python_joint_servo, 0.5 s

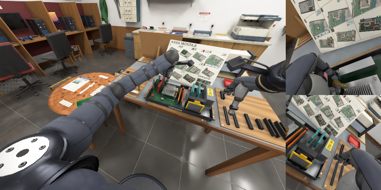R joints 105 47 -80 119 -106 92 -109, 499 -151 996, 0 0 -100, 100 0 0, 96, tips 15 -12 123, 21 106 124, 4 106 125, -13 107 122, -28 104 102. L joints 73 17 -53 75 31 -94 54, 696 128 891, 1 0 -100, -96 -27 -1, 3, tips 13 -33 124, 17 -58 126, 7 -44 70, -10 -41 62, -22 -40 56. Torso joints 546. Base. Camera 125 36 1263, 66 32 -68, 44 -90 0
right.servo_j([1.840, 0.816, -1.393, 2.075, -1.843, 1.606, -1.910])
right.gripper.move(0.096)
right.move_thumb(0.015, -0.012, 0.123)
right.move_index(0.021, 0.106, 0.124)
right.move_middle(0.004, 0.106, 0.125)
right.move_ring(-0.013, 0.107, 0.122)
right.move_little(-0.028, 0.104, 0.102)
left.servo_j([1.270, 0.299, -0.917, 1.305, 0.537, -1.646, 0.935])
left.gripper.move(0.003)
left.move_thumb(0.013, -0.033, 0.124)
left.move_index(0.017, -0.058, 0.126)
left.move_middle(0.007, -0.044, 0.070)
left.move_ring(-0.010, -0.041, 0.062)
left.move_little(-0.022, -0.040, 0.056)
torso.move(0.546)
base.move(0.000, 0.000, 0.000)

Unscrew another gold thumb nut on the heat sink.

left.servo_j([1.270, 0.298, -0.918, 1.305, 0.537, -1.647, 0.936])
left.gripper.move(0.010)
left.move_thumb(0.009, -0.030, 0.125)
left.move_index(0.022, -0.062, 0.126)
left.move_little(-0.021, -0.040, 0.055)
